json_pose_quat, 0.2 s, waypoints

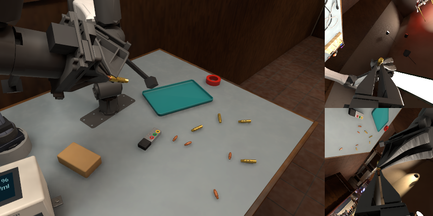R 290 111 308, 22 89 -39, -71 42 56, 6. L 287 140 296, 58 -80 15, 34 41 85, 9. Camera 584 -111 527, -46 64 -62, 79 62 5
{"right": {"position": [0.290, 0.111, 0.308], "rotation": [0.303, -0.275, 0.787, 0.461], "gripper": 0.006}, "left": {"position": [0.287, 0.140, 0.296], "rotation": [0.756, 0.544, 0.362, 0.033], "gripper": 0.009}}

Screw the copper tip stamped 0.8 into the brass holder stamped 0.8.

{"right": {"position": [0.290, 0.111, 0.310], "rotation": [0.208, -0.093, 0.841, 0.491], "gripper": 0.003}, "left": {"position": [0.287, 0.140, 0.298], "rotation": [0.757, 0.543, 0.360, 0.034], "gripper": 0.004}}
